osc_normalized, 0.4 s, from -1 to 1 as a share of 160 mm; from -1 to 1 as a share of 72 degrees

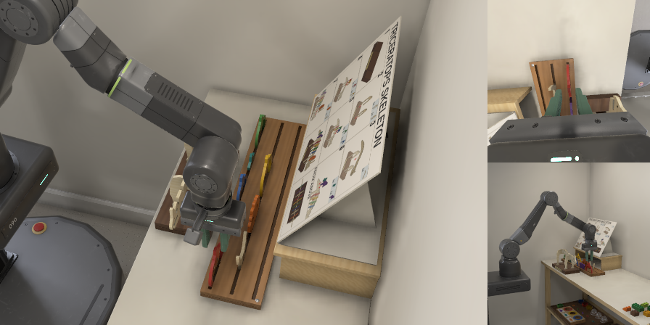R 637 -38 118, 0 0 -100, -100 -7 0, 26. Camera 880 -601 1072, -20 62 -76, 95 32 0

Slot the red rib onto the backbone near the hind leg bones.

[-0.003, 0.006, -0.132, -0.006, 0.003, -0.007, 0.52]
